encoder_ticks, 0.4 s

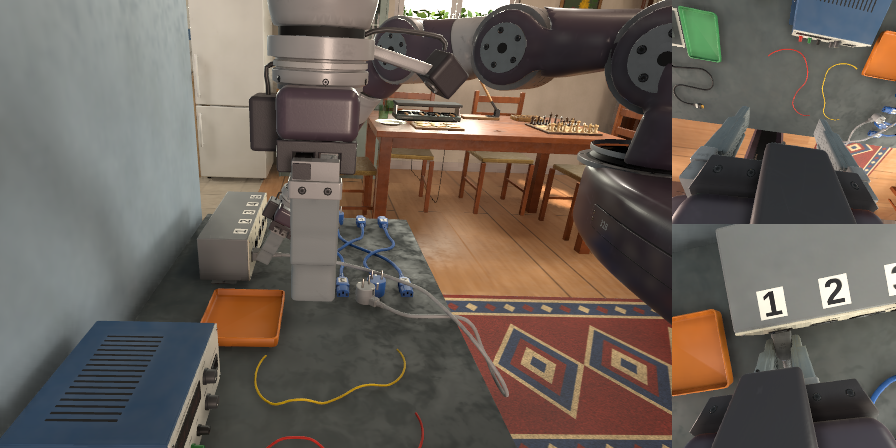R joints 44 88 -8 64 -126 -23 86, 529 -546 45, 46 -1 -89, 1 -100 2, 23. L joints -32 25 16 93 0 45 32, 414 -35 299, 0 0 -100, 0 -100 0, 94. Torso joints 776. Camera 407 274 444, -2 -93 -37, -100 1 4
2552,3052,1958,2781,616,1786,3031,23,1679,2330,2234,3112,2048,2563,2417,94,776

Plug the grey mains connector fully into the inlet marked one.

2554,3052,1958,2785,606,1784,3039,52,1681,2333,2234,3109,2049,2564,2415,94,776
